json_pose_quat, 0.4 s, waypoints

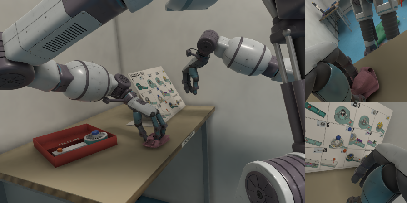R 613 -36 160, 1 0 -100, 99 17 1, 32, tips 22 32 153, 30 84 155, 6 84 154. L 419 221 27, -8 -12 -99, 64 76 -14, 30, tips 22 -33 153, 30 -82 155, 6 -84 154. Base. Camera -432 378 358, 96 -20 -21, -22 -97 -8
{"right": {"position": [0.613, -0.036, 0.160], "rotation": [0.005, 0.644, 0.765, 0.003], "gripper": 0.032, "thumb": [0.022, 0.032, 0.153], "index": [0.030, 0.084, 0.155], "middle": [0.006, 0.084, 0.154]}, "left": {"position": [0.419, 0.221, 0.027], "rotation": [0.019, -0.342, -0.937, 0.070], "gripper": 0.030, "thumb": [0.022, -0.033, 0.153], "index": [0.030, -0.082, 0.155], "middle": [0.006, -0.084, 0.154]}, "base": [0.000, 0.000, 0.000]}

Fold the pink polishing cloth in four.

{"right": {"thumb": [0.021, 0.031, 0.154], "middle": [0.006, 0.085, 0.154]}, "left": {"position": [0.423, 0.225, 0.025], "rotation": [0.016, -0.343, -0.938, 0.056], "gripper": 0.019, "thumb": [0.022, -0.040, 0.152], "index": [0.030, -0.076, 0.154], "middle": [0.006, -0.080, 0.154]}}
